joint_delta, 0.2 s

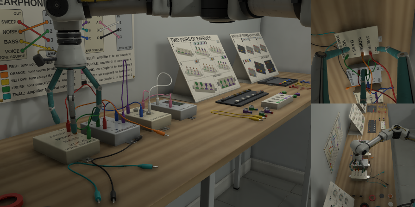R joints 103 29 -98 73 96 -87 84, 736 -193 68, 0 -1 -100, 76 -65 0, 99, tips 0 -56 200, 49 28 200, -48 28 199. Torso joints 258. Base. Camera 67 282 318, 62 -75 -25, -77 -64 0

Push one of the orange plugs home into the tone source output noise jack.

R505499503499503493500501t500500500i500500500m500500500 B500500500
